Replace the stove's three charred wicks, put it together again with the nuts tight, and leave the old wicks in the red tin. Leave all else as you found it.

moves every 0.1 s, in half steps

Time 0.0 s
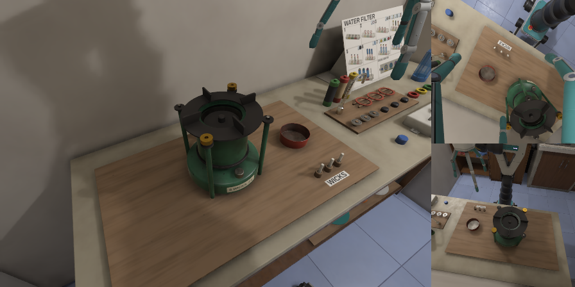C543 R574541356500600500412500452175t500404700i583548700m417548700e662473344

R499498498
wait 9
R499496496500506500500t500506500i495497500m505497500
R499494496500512500500t500512500i490494500m510494500
R499490496500520500500t500511500i490494500m510494500
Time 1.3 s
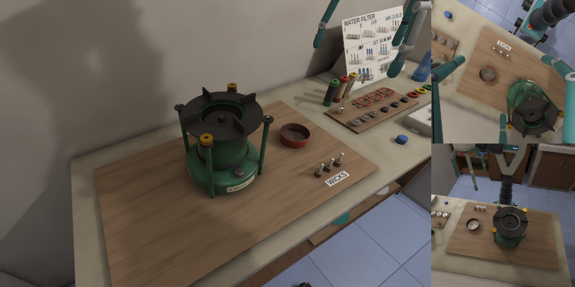C543 R575541356500600500410500456159t500414700i575543700m425543700e662473344

R499488496500526500500t500511500i491495500m509495500
R499490498502520500500t500511500i490495500m510495500
Rt500511500i491495500m509495500
Rt500511500i491495500m509495500
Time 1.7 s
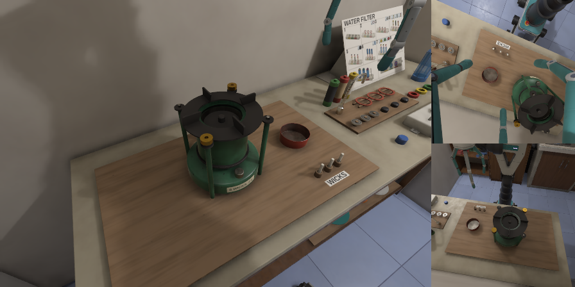C543 R574540356499600500406500466131t500428700i563536700m437536700e662471342

Rt500511500i491494500m509494500
Rt500511500i491494500m509494500
Rt500511500i490494500m510494500
Rt500511500i490495500m510495500
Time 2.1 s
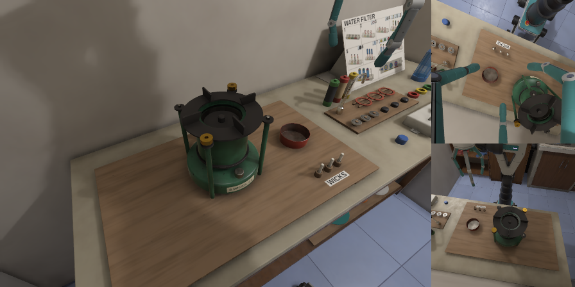C543 R574540356500600500406500466102t500444700i550529700m450529700e662471342

R499496494t500511500i490495500m510495500
Rt500512500i490494500m510494500
R498496493t500512490i490494495m510494495
Rt500512478i490494484m510494484
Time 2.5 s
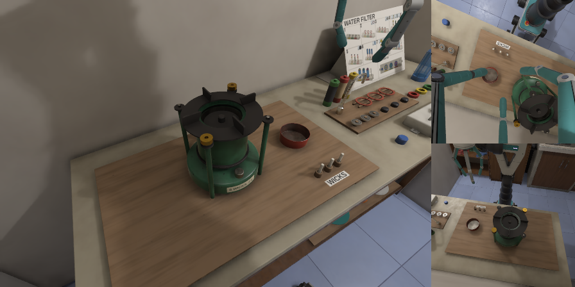C543 R574540356500600500406500466068t500461693i536521696m464521696e662471342

Rt500512471i490494473m510494473
Rt500510480i491495475m509495475
Rt500504491i497499487m503499487
Rt500502498i497499495m503499495
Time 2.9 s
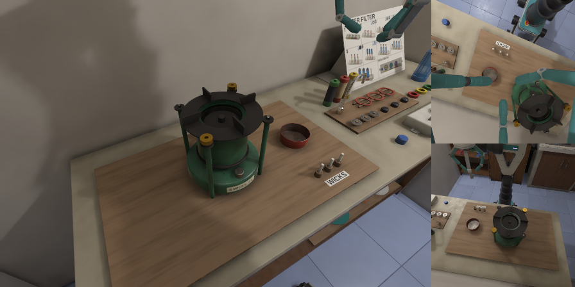C543 R574540356500600500406500466045t500472668i525515669m475515669e662471342

R501496496t500503499i499499500m501499500
R502496499500502500500t500509496i492495497m508495497
R507494504500504502500t500502499i497498498m503498498
R512490511499506504500t500497502i501500500m499500500
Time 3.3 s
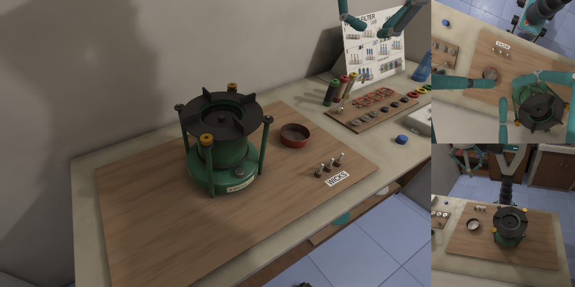C543 R575539356499600500406499467033t500477666i520512666m480512666e663471342

R519486517501506506500
R524484522500508508500i502501501m498501501e542514487
R531482526502510511500e550516481
R538480532501514515500e557520477
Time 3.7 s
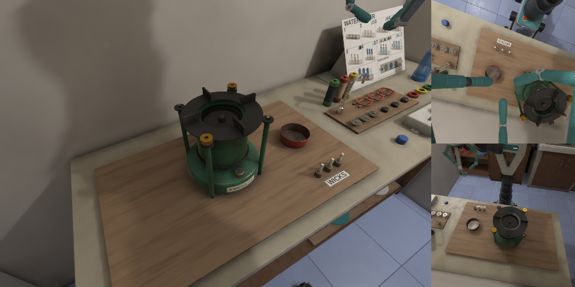C543 R579537361493600500404494472040t500474668i523513667m477513667e669473340

R543478537500514516500e565528476
R548478540499516520500e570536475
R554478542499516522500e574542472
R560480543498518524500e577550471
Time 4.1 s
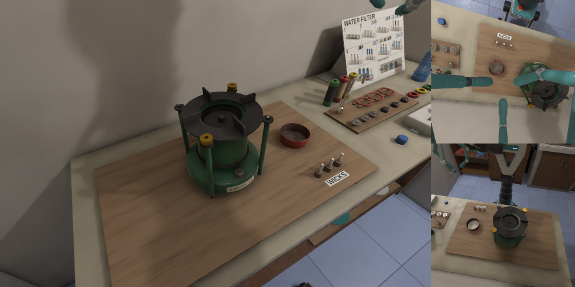C543 R587533369481598501404481481040t500474668i523513667m477513667e680478335

R564482544498518526500e579560471
R565488546497516528500e579570471
R565494546497516530500e576580473
R561500545496514534500e573592476
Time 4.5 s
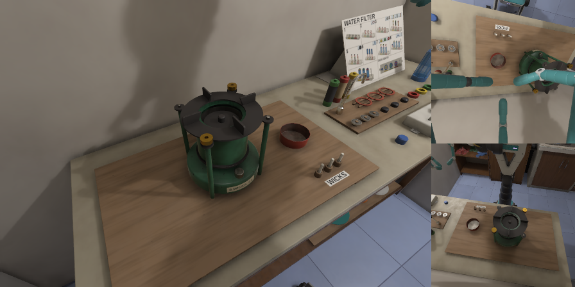C543 R598531377464593501407464492040t500474668i523513667m477513667e693489330

R558506543496512536500e568602481
R549514543495510538500e561612486
R540522540495508540500e548620495
R524530539493504539500e536628504
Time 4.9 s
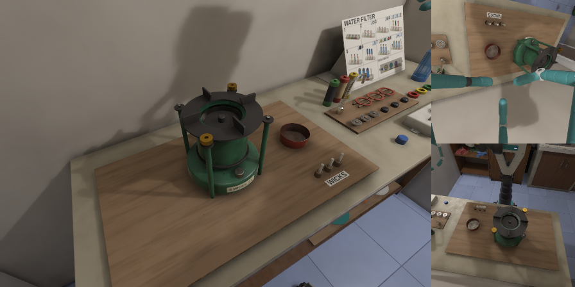C543 R605533385443582501418443498040t500474668i523513667m477513667e704507327

R508534537492500541500e521632515
R487538536492496541500e506634526
R467540533492490541500e491634537
R444538528493486539500e472636547
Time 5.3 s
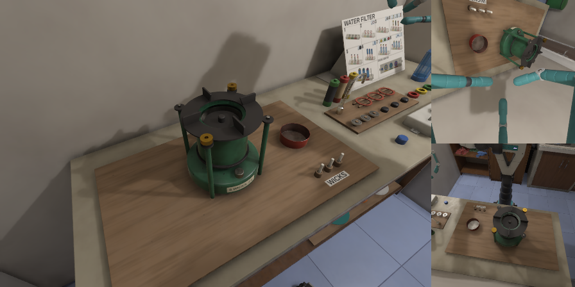C543 R602539391424565495435424499040t500474668i523513667m477513667e706529331

R420536524493482537500e453628561
R397528517494480535500e437616567
R379520508494478534500e423598572
R365510497493474529500e413578574
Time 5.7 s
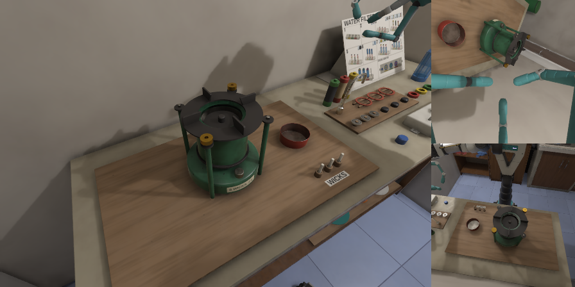C543 R584544393414547482453412496040t500474668i523513667m477513667e696550342

R358502485490472524500e401560577
R354494473488472516500e393540577
R354494467486472507500e389520576
R357494462486474497500e384504573
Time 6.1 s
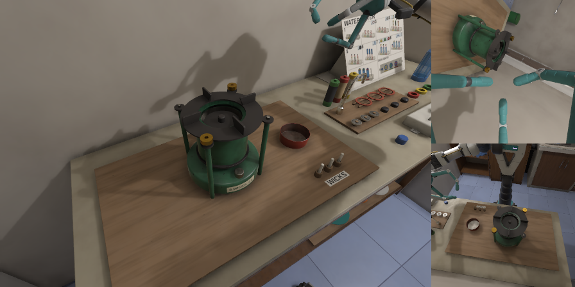C543 R558543388415538463461408496040t500474668i523513667m477513667e678558356

R362500459489474487500e383484569
R368508458491476477500e382470562
R374516458497478470500e382454556
R382524462503482464500e381444550
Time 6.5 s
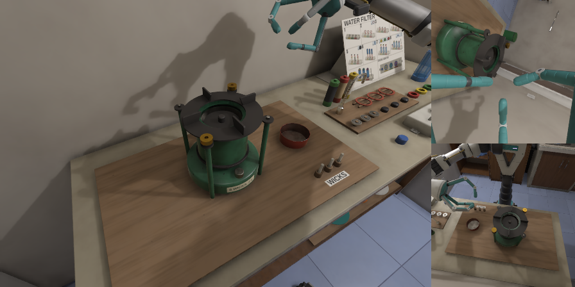C543 R536546381427546449450414494040t500474668i523513667m477513667e656553368

R391528464509484461500e383432542
R401530468515486456500e385424532
R413526475519490455500e390416523
R425522480523494454500e392410515
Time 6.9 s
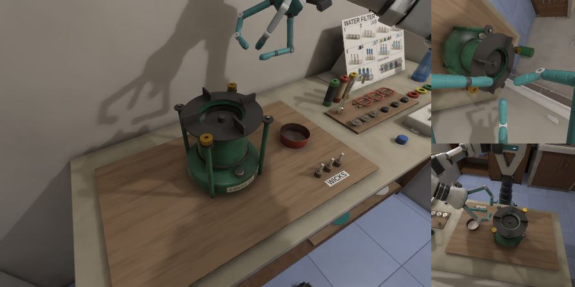C543 R521552376446567448431430482040t500474668i523513667m477513667e635541375

R437518487527496455500e400408505
R448512494529498456500e409410495
R459506500531502458500e414408490
R470500507532504460500e424412484
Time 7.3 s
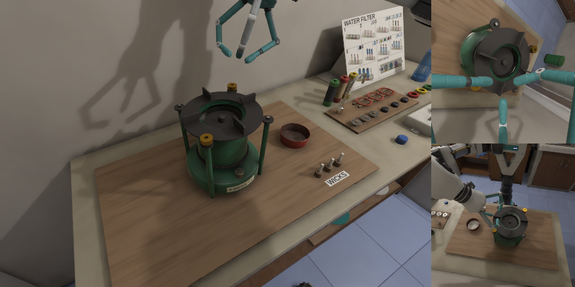C543 R513556376467586461416454472040t500474668i523513667m477513667e618525375

R479494511532506462500e429414479
R484486517531508466500e439422473
R490480518530510470500e443424472
R493476519529510474500e453436472
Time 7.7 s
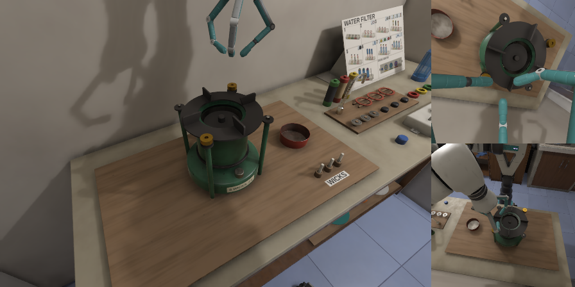C543 R512555381484596478407478470040t500474668i523513667m477513667e607510371

R497474520528510476500e457440471
R500474518525508479500e463448473
R500474516523508483500
R501476513520508486500
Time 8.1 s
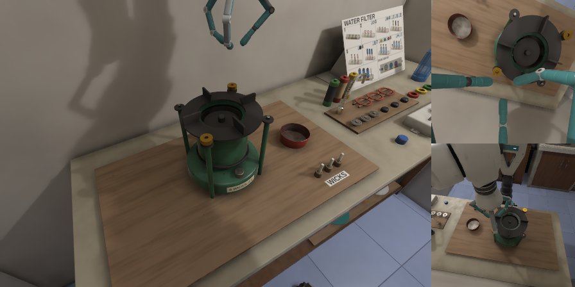C543 R512551385495600493404493473040t500474668i523513667m477513667e600500366

R502478511515506489500
R502482507513504491500
R501488502
R500492500505502497500
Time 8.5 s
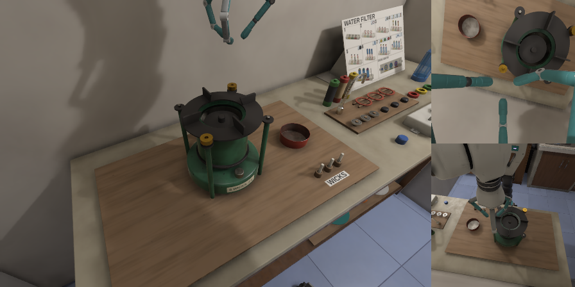C543 R513549388500600499403500475040t500474668i523513667m477513667e597496363

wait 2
R499498496
hold
R499500496
R499514496
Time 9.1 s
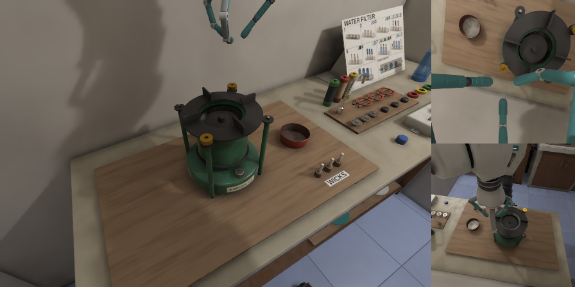C543 R513549388500600500403500476040t500474668i523513667m477513667e597496363

R499534498500502500500
R499566498
R499592498500504500500
R499594496
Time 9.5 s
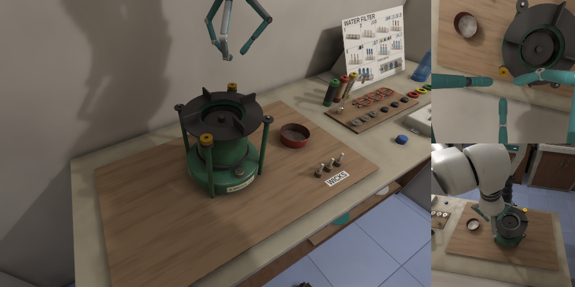C543 R513561388500600500403500477040t500474668i523513667m477513667e598500365

R501578496500504500500
R501548496
hold
hold
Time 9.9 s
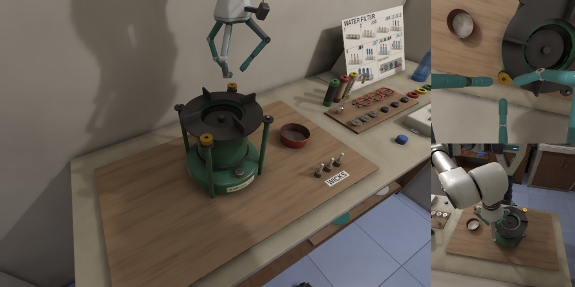C543 R513569388500600500402500478040t500474668i523513667m477513667e600505368

hold
R497510495t500502500i499499500m501499500
R497524495t500503499i497499499m503499499
R497544495t500508496i491495496m509495496
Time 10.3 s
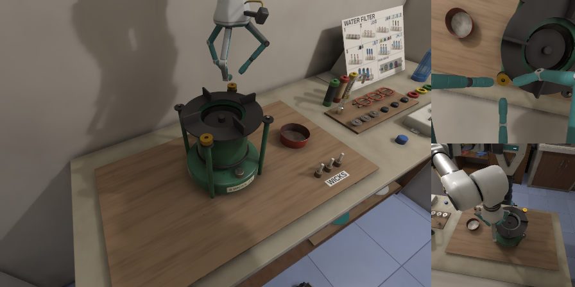C543 R513572387500600500402500478034t500477667i521512667m479512667e600506368

R499554498t500502499i498499499m502499499
R500552498t500498502i502501502m498501502e506522510
R499542498
R499524496t500498501
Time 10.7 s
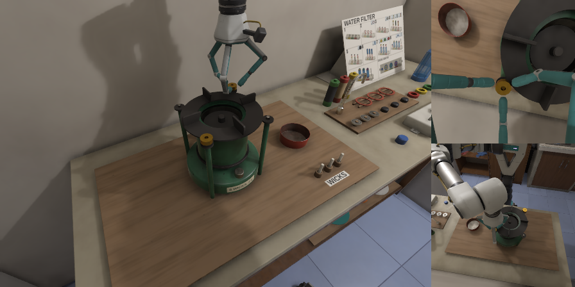C543 R513581388500600500402500478034t500477668i520512668m480512668e600509369

hold
hold
hold
hold
Rt500505500i496497500m504497500
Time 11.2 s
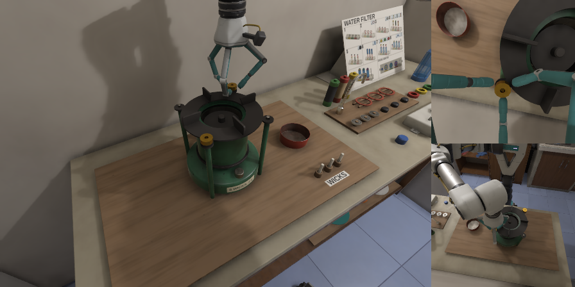C543 R513582387500600500402500478034t500476668i520512668m480512668e600510369

hold
Rt500505500i495498500m505498500
Rt500501500i495498500m505498500
Ri499500500m504498500
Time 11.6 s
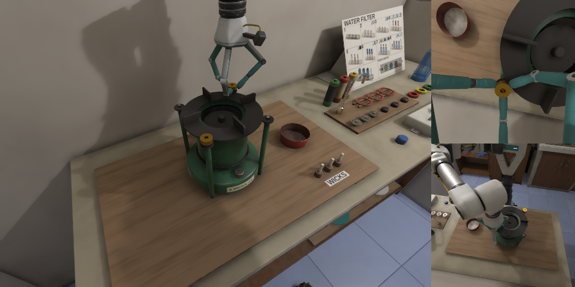C543 R513582387500600500402500478024t500481668i516509668m485508668e600510369

Rt500503498i497498498m502498498
Rt500509495i491495494m508495494
Rt500512493i487493492m512493492
R501498496500494500500t500511494i488493493
R499498496500484500500t500510495m511494494
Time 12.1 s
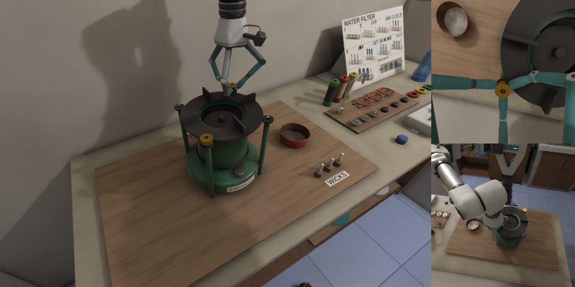C543 R513582387500600500403500477021t500483666i514509667m486508666e600510369

R499496498500470500500i489493494
R500496498502460500500
R500496498502452500500
R500498498500444500500
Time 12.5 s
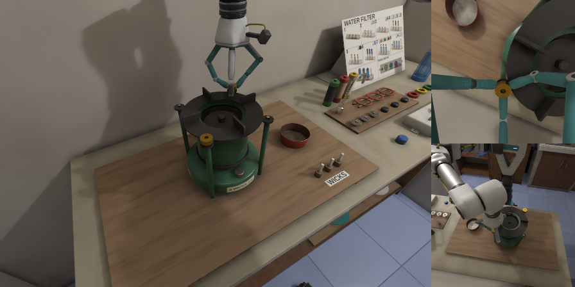C543 R513582387500600500411500454021t500483666i514509667m486508666e601511369

R500498498500452500500
R500498498500470500500
hold
R500498498500496500500
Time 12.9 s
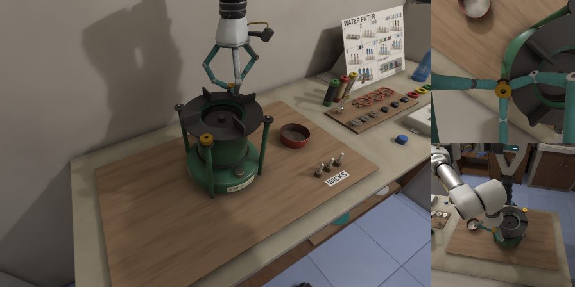C543 R513582387500600500421500439021t500483666i514509667m486508666e601511370

hold
Ri488492493m512493493
Rt500511494i486491492m514492492
R500496498500486500500t500513493i484489490m516491490
R500496498500460500500
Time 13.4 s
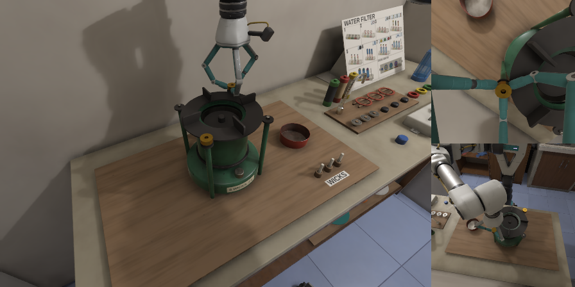C543 R513582388500600500424500435020t500484666i514509666m486508666e601512370

R499496498500426500500m516491491
R499496496500396500500
R499496496502376500500
R500496498502368500500t500510495i486490492m514492492
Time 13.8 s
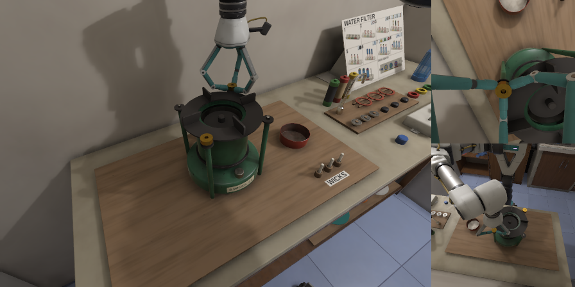C543 R513582387500600500475500403020t500484666i514509666m486509666e601513370

R500496498500366500500t500509496i488492494m512493494
R500496498500366500500t500510495i486491492m514492492
R500498498500366500500t500512494i485490491m516491491
R500498498502366500500t500513493i484489490m516491490
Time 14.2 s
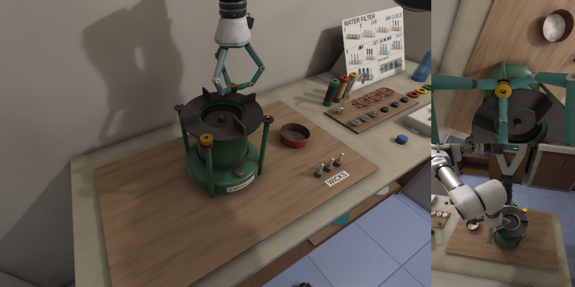C543 R513582387500600500552500415020t500484666i514509666m486509667e601515370

R500498498500366500500t500512493
R500496498500366500500e500502500
R499496498500366500500
R499496498502364500500
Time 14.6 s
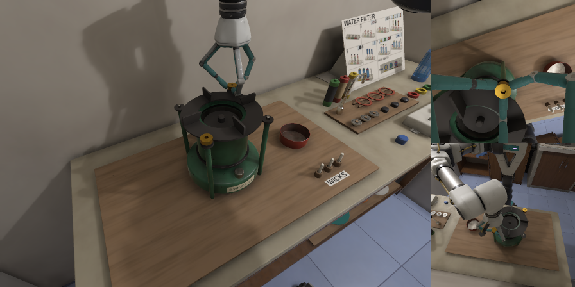C543 R513582387500600500598500478020t500484666i514509666m486508666e601515371

R499496498500364500500
R499496498500366500500
R499496498500366500500
R499496498500366500500
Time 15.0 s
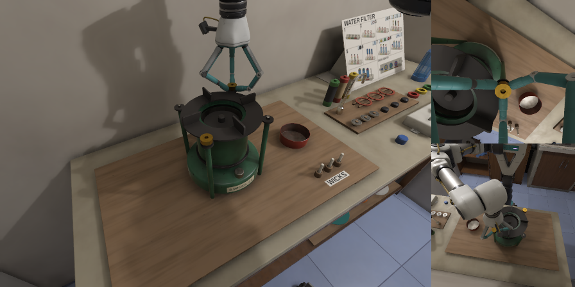C543 R513582387500600500583500555020t500483666i514509666m486508666e601517371

R499496498500364500500
R499498498500366500500
R499498498500366500500
R499496498500366500500
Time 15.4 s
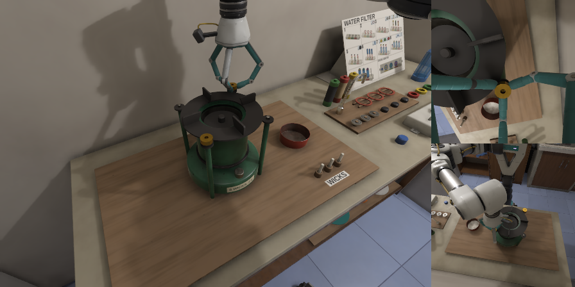C543 R513582388500600500518500598020t500483666i514509666m486508666e601518371

R499496498500364500500
R499496498500364500500
R499496498500366500500
R499496498502366500500
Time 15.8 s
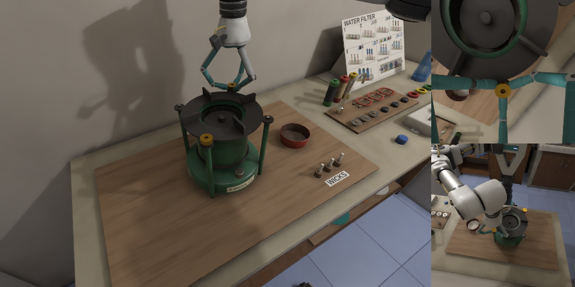C543 R513582388500600500442500581020t500483666i514509666m486508666e600519371

R499496496502390500500
R501496496500432500500
Rt500511495i487490492m515493492
Rt500508496i490492494m512495494
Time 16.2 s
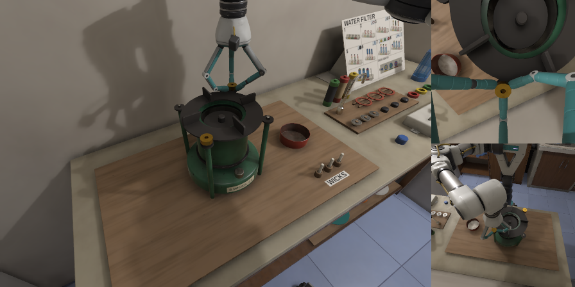C543 R513582388499600500415500552020t500483666i514508667m486508666e601520371

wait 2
R499498496
Rt500506497i491494495m509495495
Rt500502499i497498499m503498499
R499498496500504500500t500499500i500500501m500500501
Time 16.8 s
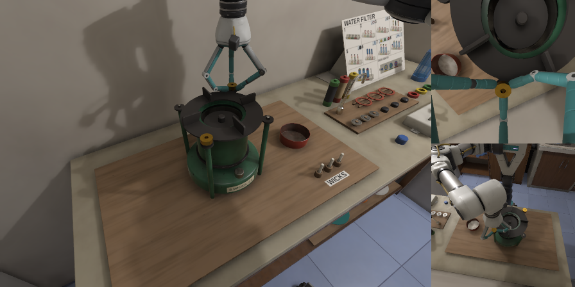C543 R513582388499600500415500552022t500482667i515509667m486509667e600520371

R499498496500512500500t500499500i501500500m499501500
R499498498500524500500t500498500i501501500e502494499
R499498498502550500500i502501499m499501499
R500498498502576499500t500497500i503502500m497501500
